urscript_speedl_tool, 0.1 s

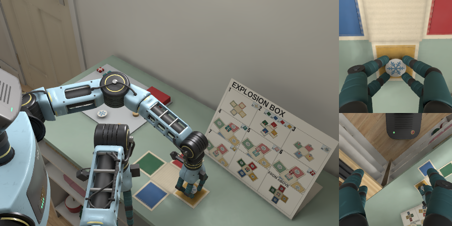R -122 827 568, 0 100 0, -15 0 99, 112, tips 19 -66 131, 19 66 131, -19 66 131, -19 -66 131. L 75 1096 796, 0 100 1, 67 -1 74, 23, tips 19 20 131, 19 -19 131, -19 -18 130, -19 20 130. Base. Camera 1121, 0 68 73, 100 0 0

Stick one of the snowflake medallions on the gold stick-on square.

speedl(in_tool([0.000, 0.000, 0.000, 0.00, 0.00, 0.00]), a=5) # right
rq_move(0) # right
set_thumb([0.000, 0.000, 0.000]) # right
set_index([0.000, 0.000, 0.000]) # right
set_middle([0.000, 0.000, 0.000]) # right
set_ring([0.000, 0.000, 0.000]) # right
speedl(in_tool([0.000, 0.000, 0.000, 0.00, 0.00, 0.00]), a=5) # left
rq_move(206) # left
set_thumb([0.000, 0.015, 0.000]) # left
set_index([0.000, -0.016, 0.000]) # left
set_middle([0.000, -0.015, 0.000]) # left
set_ring([0.000, 0.015, 0.000]) # left
set_base([0.000, 0.000, 0.00])
